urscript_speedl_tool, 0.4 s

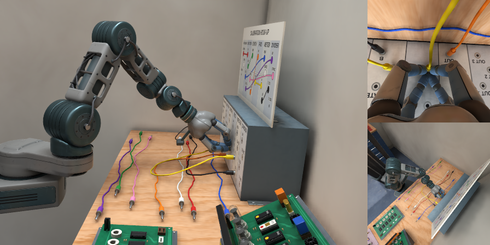R 172 349 1175, 81 59 8, 34 -57 75, 7, tips 0 -17 155, 16 0 155, 0 9 152, -8 0 152. Base. Camera 447, 1 23 97, 100 -6 0

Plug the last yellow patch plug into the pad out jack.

speedl(in_tool([0.012, -0.005, -0.031, 0.00, 0.01, 0.00]), a=5)
rq_move(200)
set_thumb([0.000, -0.087, 0.044])
set_index([0.116, 0.000, 0.073])
set_middle([0.000, 0.109, 0.065])
set_ring([-0.111, 0.000, 0.065])
set_base([0.001, 0.000, -0.002])
